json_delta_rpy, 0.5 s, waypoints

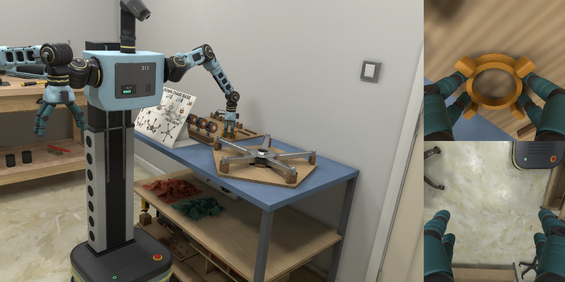R 323 -400 1060, 0 0 -100, 0 100 0, 112, tips 19 -66 131, 19 66 131, -19 66 131, -19 -66 131. L 34 690 794, 0 0 -100, -64 77 0, 61, tips 18 39 131, 19 -39 131, -19 -41 131, -19 41 131. Base. Camera 1395 -821 1398, -67 68 -31, 69 72 7

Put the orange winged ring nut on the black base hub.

{"right": {"position": {"x": 0.0, "y": -0.3, "z": -0.1}, "ring": {"ring_x": 0.0, "ring_y": 0.1, "ring_z": 0.0}}, "left": {"position": {"x": -0.5, "y": -0.8, "z": 47.6}, "rotation": {"roll": 0.1, "pitch": -0.1, "yaw": 0.0}, "grip": 0.42, "thumb": {"thumb_x": 0.1, "thumb_y": -20.1, "thumb_z": -3.0}, "index": {"index_x": 0.0, "index_y": 30.0, "index_z": -6.0}, "middle": {"middle_x": 0.0, "middle_y": 32.0, "middle_z": -7.0}, "ring": {"ring_x": 0.0, "ring_y": -32.0, "ring_z": -6.0}}}
